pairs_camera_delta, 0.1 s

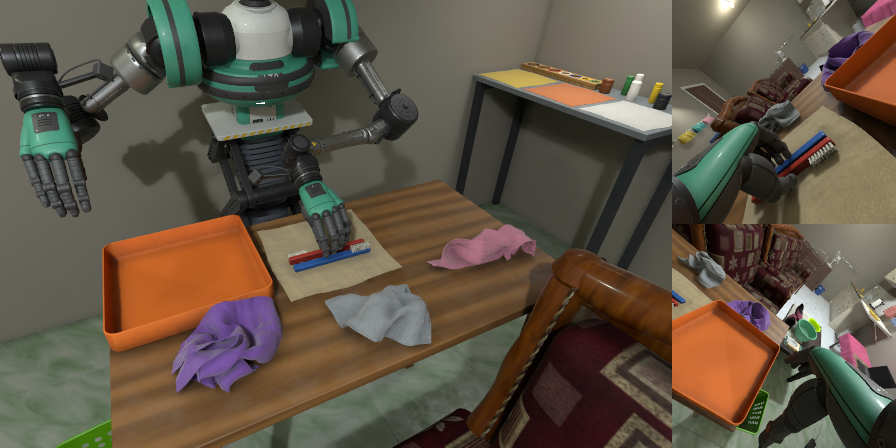R -438 -58 699, -1 83 56, 46 50 -73, 96, tips 15 -12 123, 21 106 124, 4 106 125, -13 107 122, -28 104 102. L -22 49 847, 23 93 28, -34 -20 92, 22, tips 15 -28 124, 21 -65 126, 4 -64 125, -12 -62 121, -28 -62 109. Base. Camera 541, 1 -83 -56

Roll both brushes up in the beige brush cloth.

L: position x=+0 y=+0 z=-1 grip=-1 thumb thumb_x=+0 thumb_y=-1 thumb_z=+0 index index_x=+0 index_y=+0 index_z=+0 middle middle_x=+0 middle_y=-1 middle_z=+0 ring ring_x=+0 ring_y=-3 ring_z=+0 little little_x=+0 little_y=-5 little_z=+0 | base forward=+0 left=+0 turn_left=+0.0
